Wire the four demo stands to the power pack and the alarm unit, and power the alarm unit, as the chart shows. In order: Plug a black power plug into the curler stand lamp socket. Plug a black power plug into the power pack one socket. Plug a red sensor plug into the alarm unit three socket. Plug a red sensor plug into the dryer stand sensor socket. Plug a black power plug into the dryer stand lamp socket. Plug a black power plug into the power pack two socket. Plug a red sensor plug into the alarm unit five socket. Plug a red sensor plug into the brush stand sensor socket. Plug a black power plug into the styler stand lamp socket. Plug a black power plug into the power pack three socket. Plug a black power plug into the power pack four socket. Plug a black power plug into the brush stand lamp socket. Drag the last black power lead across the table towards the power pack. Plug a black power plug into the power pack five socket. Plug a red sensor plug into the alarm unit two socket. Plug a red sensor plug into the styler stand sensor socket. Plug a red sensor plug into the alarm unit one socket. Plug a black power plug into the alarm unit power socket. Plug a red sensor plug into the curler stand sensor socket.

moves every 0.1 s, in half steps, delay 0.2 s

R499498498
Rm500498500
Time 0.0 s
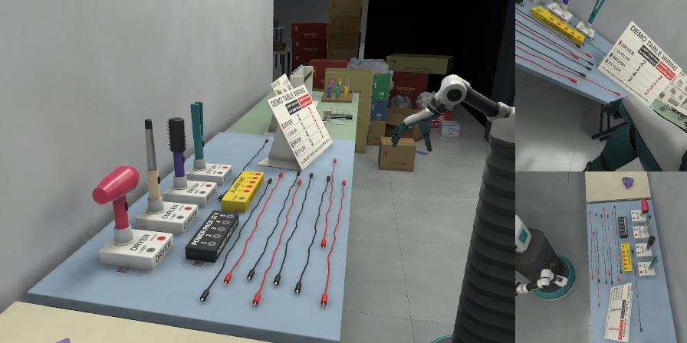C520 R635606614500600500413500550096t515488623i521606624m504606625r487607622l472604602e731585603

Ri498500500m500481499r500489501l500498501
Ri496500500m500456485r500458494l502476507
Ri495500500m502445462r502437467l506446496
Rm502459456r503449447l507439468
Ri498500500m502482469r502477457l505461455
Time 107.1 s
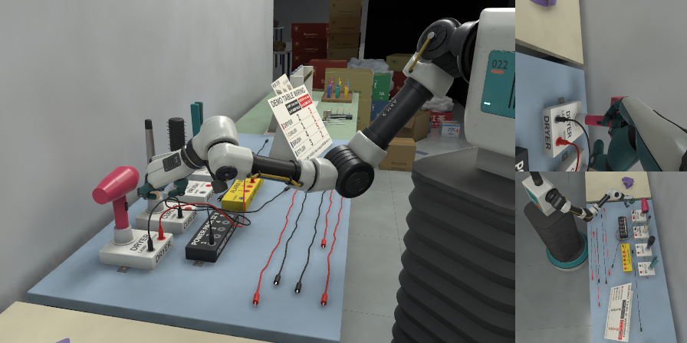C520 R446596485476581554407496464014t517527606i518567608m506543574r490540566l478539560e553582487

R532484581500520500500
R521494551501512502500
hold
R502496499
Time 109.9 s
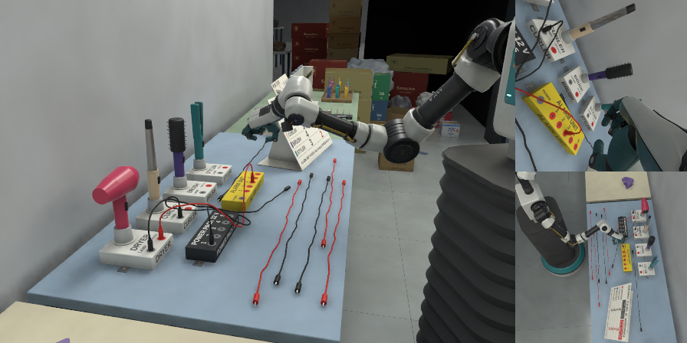C520 R505589573505583555401495515014t517527606i518567608m506543574r490540566l478539560e599580539

R541460547500506500500
R559460568500510500500
R564480574499514498500
R559518568500518497500
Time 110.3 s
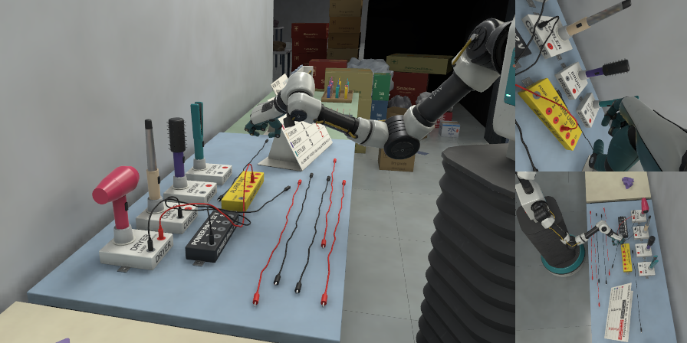C520 R508585577506583556402495517014t517527606i518567608m506543574r490540566l478539560e602577546

R549558555500520497500
R536586541500520497500
R527598532499520498500
R520604523499518498500
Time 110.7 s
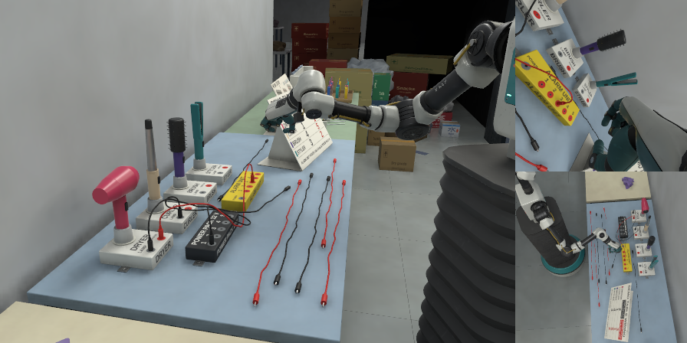C520 R521591593514583554405497530014t517527606i518567608m506543574r490540566l478539560e616570561

R515606519500518497500
R511608514500518497500
R507604510500518497500
R505596504502514499500
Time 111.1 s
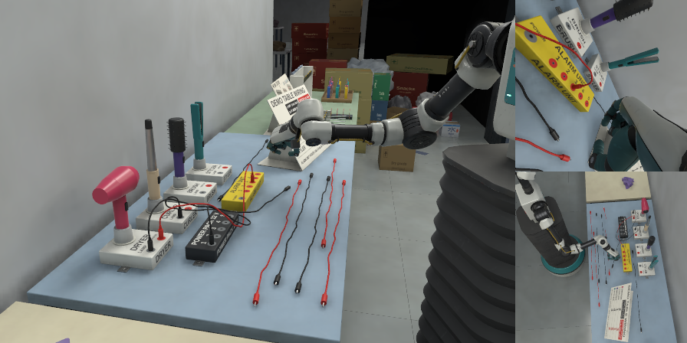C520 R525614598523583551410499543014t517527606i518567608m506543574r490540566l478539560e615578552

R503582500500510500500
R502560499500506500500
R502538499
R502516499
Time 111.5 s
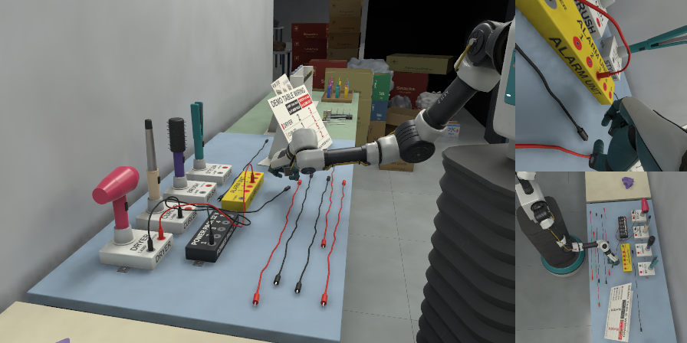C520 R527634599529583548414500552014t517527606i518567608m506543574r490540566l478539560e610582543

R502504499
hold
hold
R500504497
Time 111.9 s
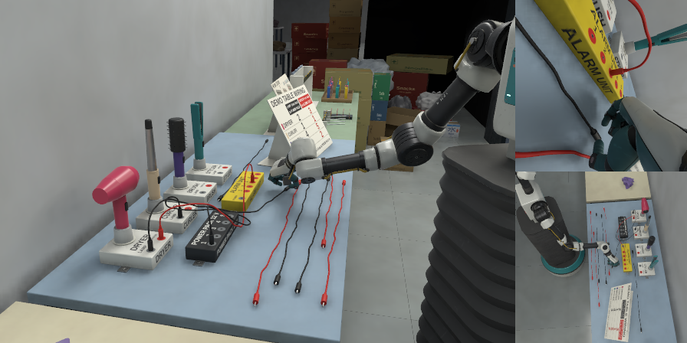C520 R527638599529583548415500552014t517527606i518567608m506543574r490540566l478539560e609583542

R502512499
R503514498
R502508499501500502500
R502504499
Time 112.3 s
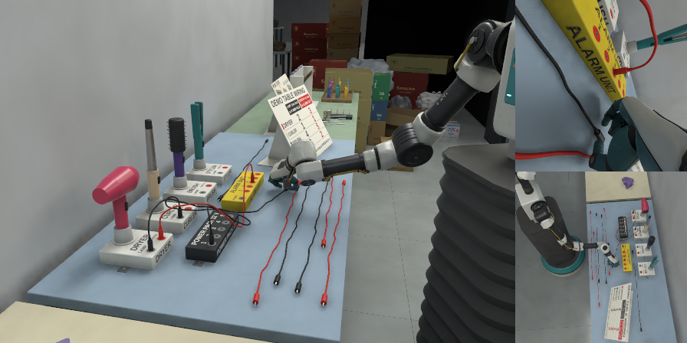C520 R527640599529583548415500552014t517527606i518567608m506543574r490540566l478539560e609583542

R502500499
hold
hold
Rt500505500i500495500
hold
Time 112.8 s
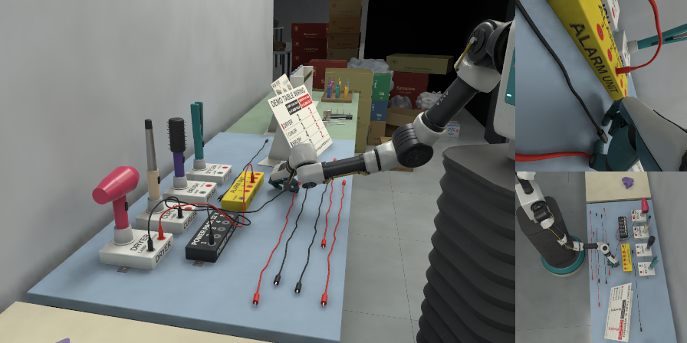C520 R527641599529583548415499552014t517527606i517567608m506543574r490540566l478539560e609583541

hold
Ri500495500
hold
Rt500501500i500496500
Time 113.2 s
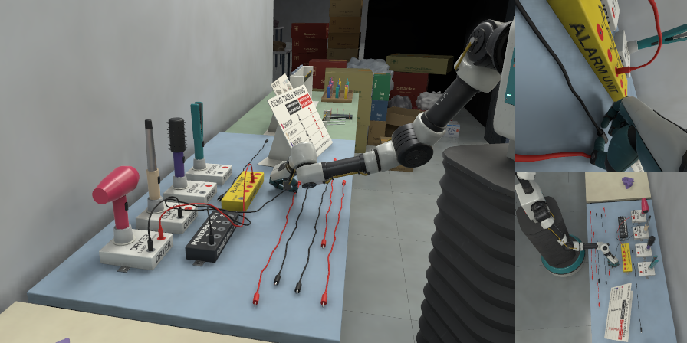C520 R527641599529583548415499552006t517532606i518562607m506543574r490540566l478539560e609583541

Rt500503500i500496500
Ri500496500
Rt500503500i500496500
Rt501500500i500499500
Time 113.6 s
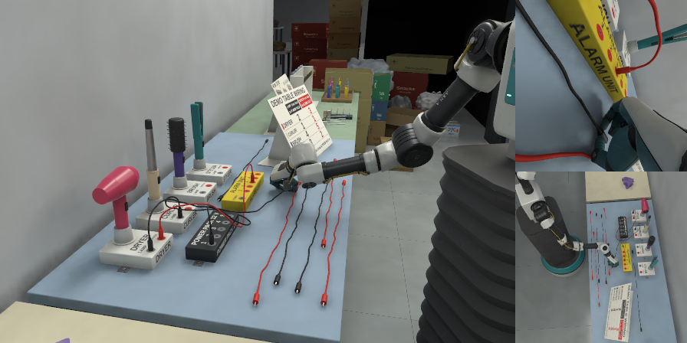C520 R527641599529583548415499552003t517533606i518559607m506543574r490540566l478539560e609583541

Rt501502498i501497498m500500498r500500498l501501498
Rt501505497i501495497m500500497r500500497
Rt501506497m500500497l501501497
Rt501507497i501494497m500500497r500500497
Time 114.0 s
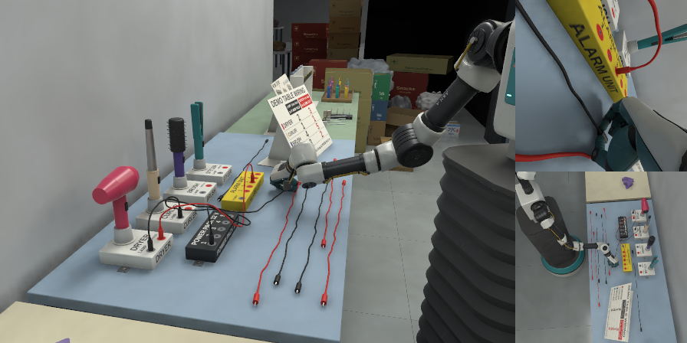C520 R527641599529583548415499552002t517534606i519558607m506543572r490540564l479539558e609583541

Rm500500497r500500497l501500498
Rm500500497l500500498
Rm500500497r500500497l500500498
hold
R500492497t501510495i502490495m500500497r500501497l500501498
R500480497t502514493i503486493m500500497l500501498
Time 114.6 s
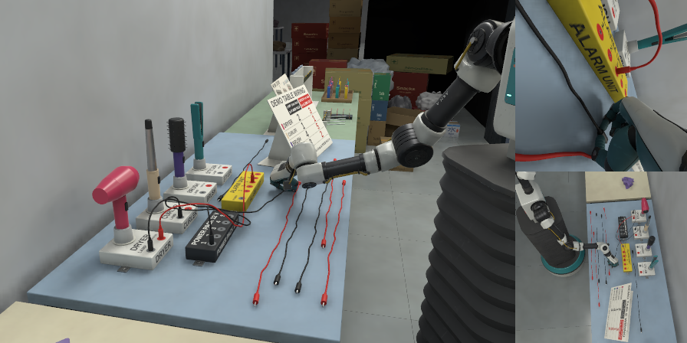C520 R527641599529583548415499552001t517534606i519558607m507543567r490540560l479540555e609583541

R500460497501500502500t501513494i502488494r500501498l500501498
R500446497499502506500t501509496i502492496m500501498r500501498l500501498
R498430491494506509500t501507496i502494496
R495408484491508514500m500501499r500501499
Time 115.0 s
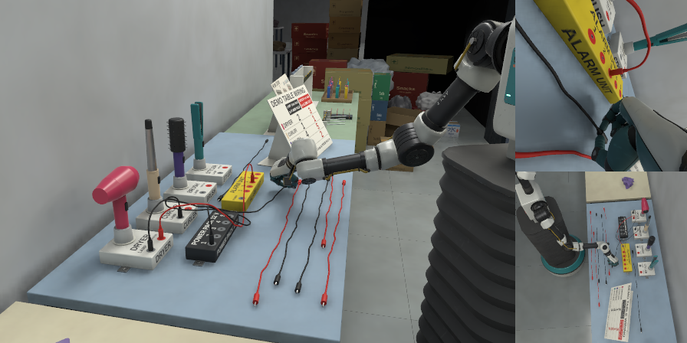C520 R527636599528583548415499552001t517534606i518557608m507544564r490541557l478541552e610583542

R491396474489510518500t501508496i501493496r500502499
R485394466487512522500t501509495i501491495
R479398459485514524500t501511495i501490494
R475402451485516524500t501512494i501489493
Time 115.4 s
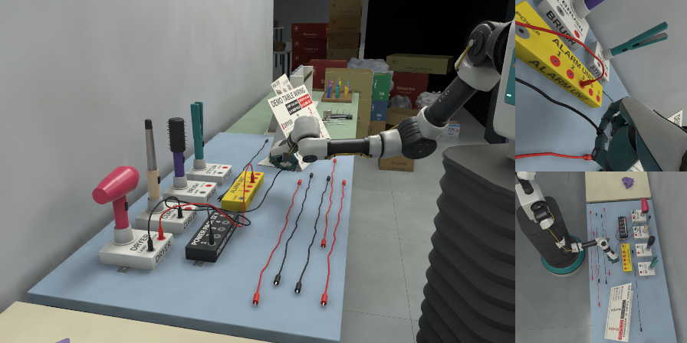C520 R524616594519590540419491559002t518534606i520557608m507545563r490543556l478542551e615579551

R471408442484516525500t502514493i501487492
R469414436485516526500t502515492i501486491
R466422428483516528500t502513493i502487492
R462430423483516528500t502511494i501489493
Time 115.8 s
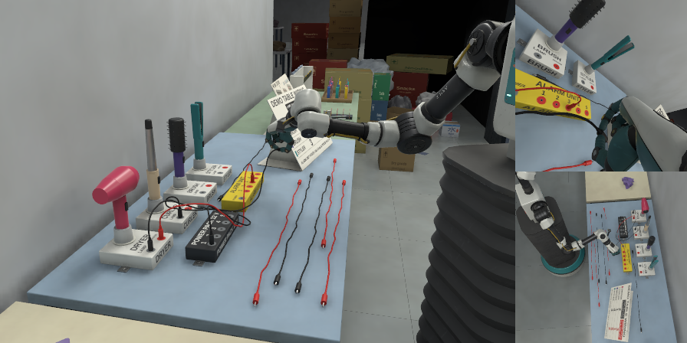C520 R518597583506596528429484568001t517535606i520557608m507545563r490543556l478542551e610577551

R458440419482516529500t501507497i500493496m500501499
R458448414483516530500
R458458411485516529500
R456468408485516529500t501507496
